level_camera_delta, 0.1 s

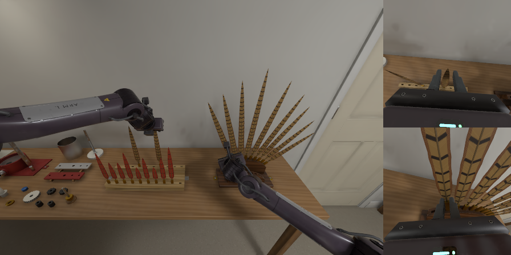R 199 509 542, 21 47 86, 91 -40 0, 11. L -176 367 576, 0 71 71, 100 0 0, 28. Base. Head 0 31. Camera 651, 0 53 85, 100 0 0

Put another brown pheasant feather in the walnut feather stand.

R501503499500500500496 L500500499500500500485 B500500500
